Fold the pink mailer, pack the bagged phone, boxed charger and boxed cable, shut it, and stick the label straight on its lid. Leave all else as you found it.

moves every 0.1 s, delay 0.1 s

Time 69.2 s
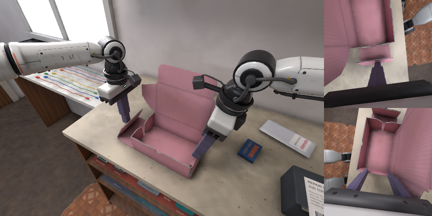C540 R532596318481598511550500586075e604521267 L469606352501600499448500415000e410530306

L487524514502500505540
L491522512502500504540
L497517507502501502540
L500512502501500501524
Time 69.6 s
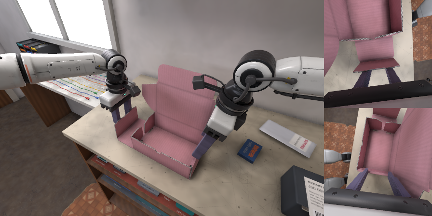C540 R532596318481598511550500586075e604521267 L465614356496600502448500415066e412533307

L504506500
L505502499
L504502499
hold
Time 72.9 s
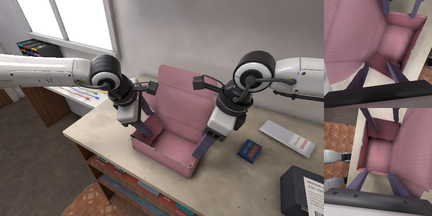C540 R532597319481598512551500586075e604521267 L492600344532587538504539408070e400529300

L498517502507503499500
L497512501501506503500
L497505501502506508500
L496499502506506513500
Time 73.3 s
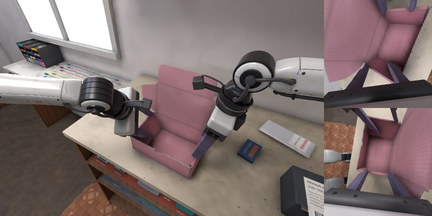C540 R532597319481598511550500586075e604521267 L492601344533582546498549413071e398531299

L496498504509509517500e518487510
L495500508510510517500e517488509
L493502508507506511500
L492501507
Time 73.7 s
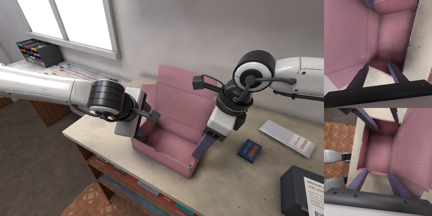C540 R532597319481598511550500586075e604521267 L491600345523581553477558422070e403527302

hold
hold
hold
L494500506
L493501506
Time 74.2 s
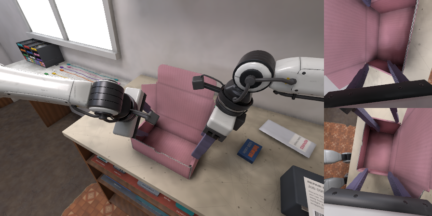C540 R532597319481597512550500586075e604521267 L490600346523581553477558422070e402527302

L494507506
L494512505
L494516505
L494516505
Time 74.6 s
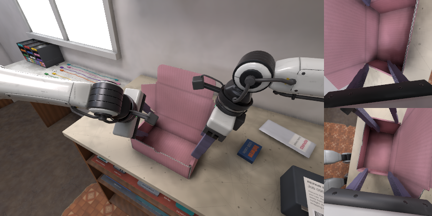C540 R532597319481597512551500586075e604521267 L490602346523581554477558422070e402528302

L494514505
hold
L494513505498499503500
hold
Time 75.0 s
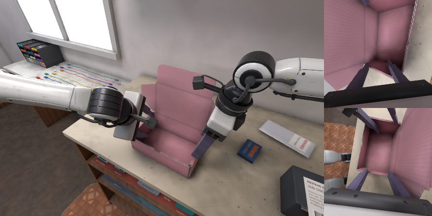C540 R532597319480597512551500586075e604521267 L490602347524580555477560423071e402529302

hold
hold
L499503503497501503504
L502494502496503503500
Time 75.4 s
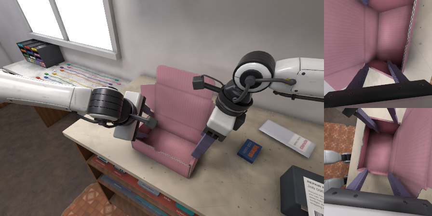C540 R532597319480597512551500586075e604521267 L490602347524580555477560423071e402528302

L501485500487505506500e506491502
L497479496477505509500e510494505
L494480495472507509500e516494508
L491488497470513506500e517498509
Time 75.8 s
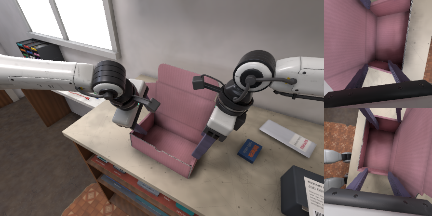C540 R532597319481597512550500586075e604521267 L490595345519593533467538413075e406526304

L489494499473515503500
L490498500483510502500
hold
hold
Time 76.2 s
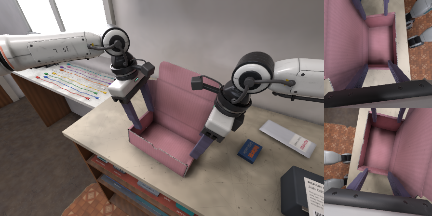C540 R531597319480597513550499586074e604521267 L488592344520598501454511412075e410527305

hold
R503513500 L494506503
R500509502 L495510503
R499506503 L496512503
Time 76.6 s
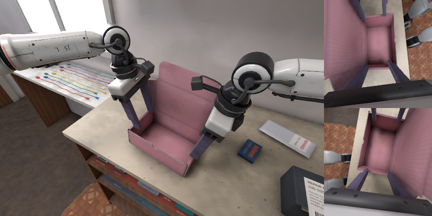C540 R530597319481597512550499586074e603521268 L488593344519598501453510412074e410527306

R498504504 L499510502
R499501503 L504506499500501501500
R501496500 L508500496
R502485498 L506487495
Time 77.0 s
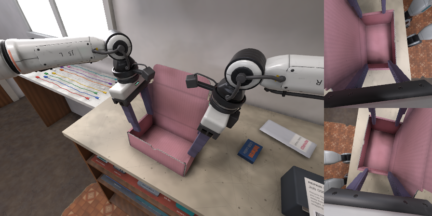C540 R529596320482598511550500586075e601520268 L488597343518598500452509413075e412528306

R502475494 L501473495
R503473481 L491466493
R504477471 L482467492
R503486479 L486480493
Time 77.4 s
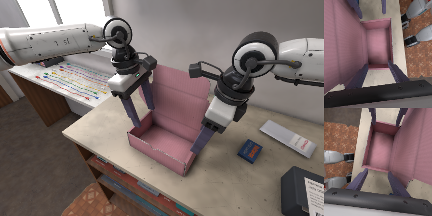C540 R531586314482598511550499586075e605515264 L486585341517598501452509413075e408523303

L495494498
R500501500
L500501500
R501500498500501500539 L498500497
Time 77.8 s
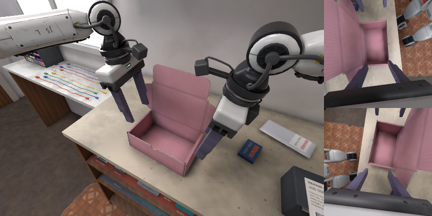C540 R531584310483598511550500586075e606514263 L484581340517598501452509413075e407522303

R507503487500502500500 L492498490
R516506478500504501500 L484497481
R531507485501505501500e527503475 L477495472e473498482
R546508499500506500500e529506471 L472494467e469498477
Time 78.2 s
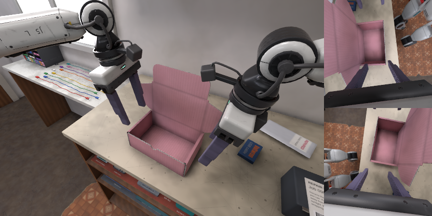C540 R536586304482598512554500584091e614515256 L479580334518598501452509413075e399522298

R551509512500506500500e525512475 L471494465
R551508520500505501500e519513480 L472494466
R550507524500505501500e514510484 L477495473
R550507524500506500500 L484497481
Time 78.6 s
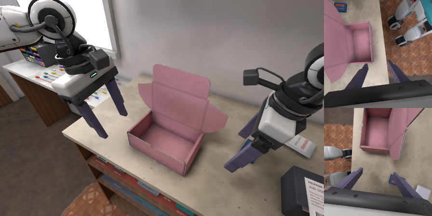C540 R558589310482597514561500579114e623520246 L467577319518598501452510413075e386523287

R550508524500506499500 L492499490
R550507525501505500500
R550506525501505500500
R550507524501506500500
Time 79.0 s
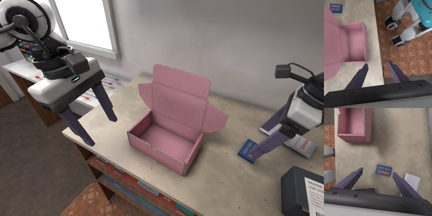C540 R581592320482597516567500574114e626524243 L463577316518598501452509413075e384524285

R550507525501506500500
R550507525501506500500
R549506524501506500500
R547506523501505499500
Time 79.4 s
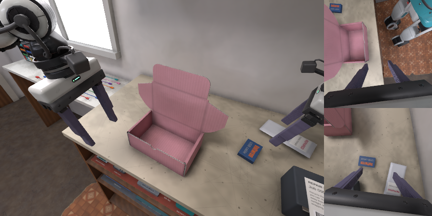C540 R603595331483597518574501568114e625528245 L463577316517598501452509413075e384524285

R536505519501505499500
R523503513501505500500
R512501507501503499500
R506500504501502499500
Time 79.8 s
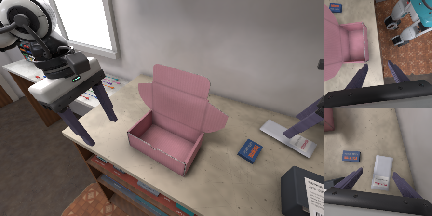C540 R617597337484597520578501562114e622529250 L463577316517598501452509413075e384524285

hold
hold
hold
hold
hold
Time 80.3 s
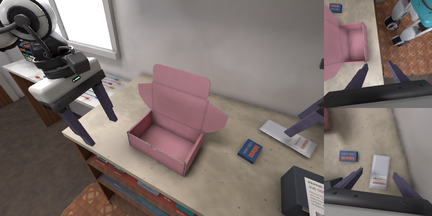C540 R618597338485597520579500561114e622529250 L464577316517598500452509413075e384524285

hold
R500499499 L499499499
L499499498
hold
hold
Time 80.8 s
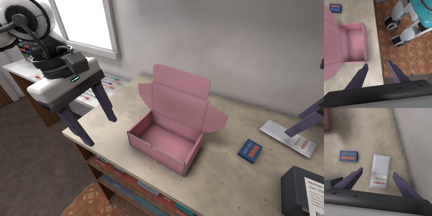C540 R618596338485597520579500561114e622529249 L463576315517598500452509413075e384524285

R500500500
R501502500
R505515503e497502505
R509530507e494510509
R507537506
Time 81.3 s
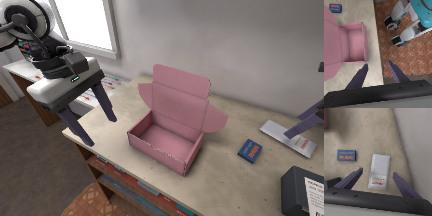C540 R620603339485597520579500561114e621531252 L463576315517598500452509413075e384524285

R503536502
R501523500
R500510500
R499503500
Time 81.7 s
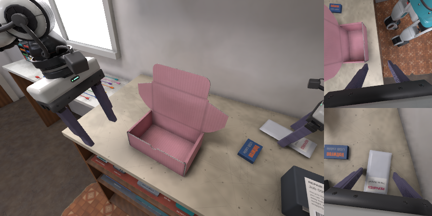C540 R621614340485597520579500561114e620536253 L463576315517598500452509413075e384524285

hold
hold
R501500500500499500460
R501500500500499500460
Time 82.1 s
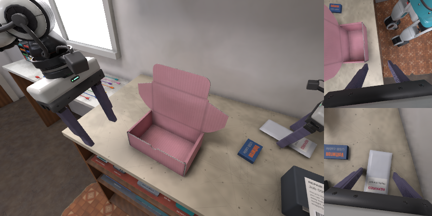C540 R621614340485597520579499562114e620537253 L463576315517598500452509413075e384524285

R500500500500500500460
hold
hold
R500500500500500500478
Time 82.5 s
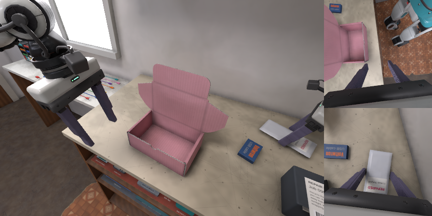C540 R621614340485597520579499562085e620537253 L463576315517598500452509413075e384524285

hold
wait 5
R500483500
R499465500
R498450498
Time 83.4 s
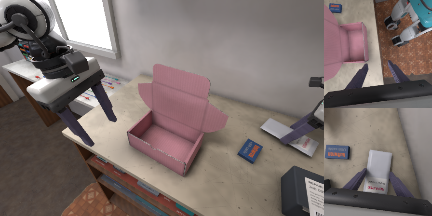C540 R621606340485597520579499562085e621533252 L463576315517598500452509413075e384524285

R494446494500499500500
R483453483500498500500
R472465470500497500500
R465480461500497501500
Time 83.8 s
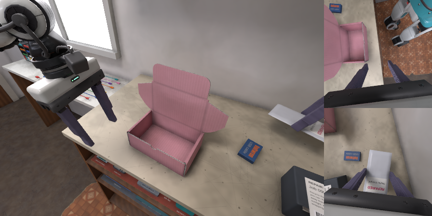C540 R614587332485597521577498564085e625524243 L463576315517598500452509413075e384524285

R461492457499497501500e516494466
R459499456499497501500e513497470
R458501456499497501500e510499474
R457501457499497501500 L500500500
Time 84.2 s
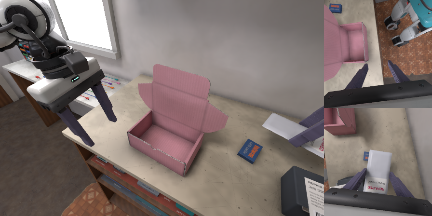C540 R596585314484597520574498567085e631523229 L463576315517598500452509413075e384524285

R456501459499497501500
R452500465499496501500
R448500471499496501500
R444501478499497501500
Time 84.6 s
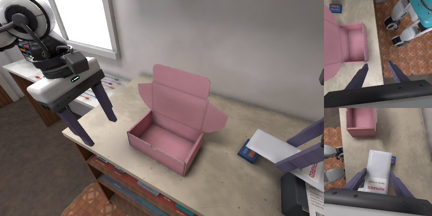C540 R575585298483597519571498570085e632522226 L463576315517598500452509413075e384524285

R442501484499497501500e488487527
R440501489500497501500e482482534
R440500492500497501500
R440500492500496501500
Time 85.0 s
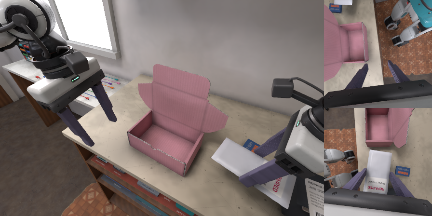C540 R550585293483597518568499573085e625516241 L463576315517598500452509413075e384524285

R440500492500496501500
R440500493500497501500
R440500494500497501500e456487539
R440500495500497501500e452487535
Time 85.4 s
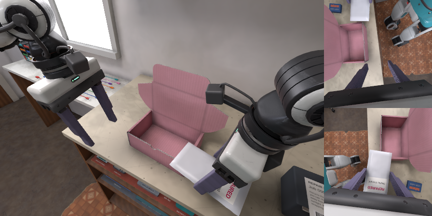C540 R523586290482597517564499576085e607510260 L463576315517599500452509413075e384524285

R442499499500497501500e450490531
R449499513500497501500e454498526
R458499530500497501500e461505521
R477500546500497501500e476512515
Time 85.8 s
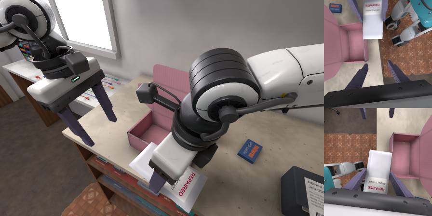C540 R501585296481597515561500579085e587508272 L463576315517598500452509413075e384524285

R496500556501497501500e489515510
R506501561501497501500e494516508
R508503558501497501500
R507508541501498500500
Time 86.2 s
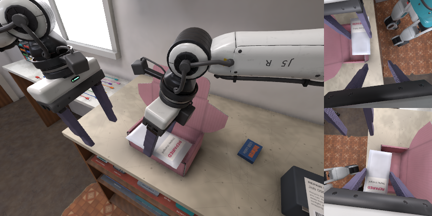C540 R501586320479597514557501582085e581516277 L463576315517598501452509413075e384524285

R505511522501498500500
R504508510
R502504505
R501501502
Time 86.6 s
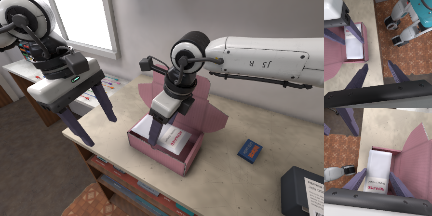C540 R502590327479597514556500583085e580519278 L463576315517598500452509413075e384524285

hold
hold
hold
R504506506
R507515510
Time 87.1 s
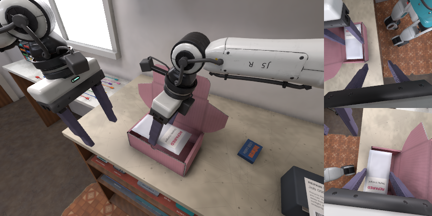C540 R503591328479597514556500583085e580520278 L463576315517598500452509413075e384524285

R506525509500501500500
R503530506
R501532503
R501532501
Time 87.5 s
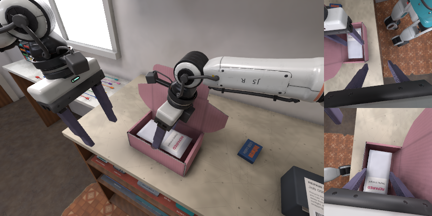C540 R505604331479597514556500583085e580527280 L463576315517598500452509413075e384524285

R501526500
R501518500
R500510501
R500508500500500500510
